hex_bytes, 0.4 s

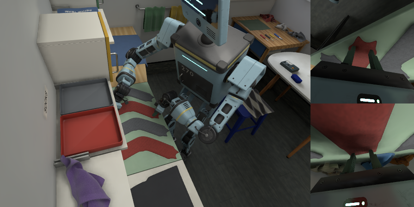R -233 995 754, -54 73 -41, 61 0 -79, 40. L 98 996 792, -33 94 14, -38 0 -92, 40. Base. Camera 1012, 7 75 66, 100 -10 0

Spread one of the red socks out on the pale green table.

8087FB7FD8038007FFBB17FA8007F680180D81EBA1800800800
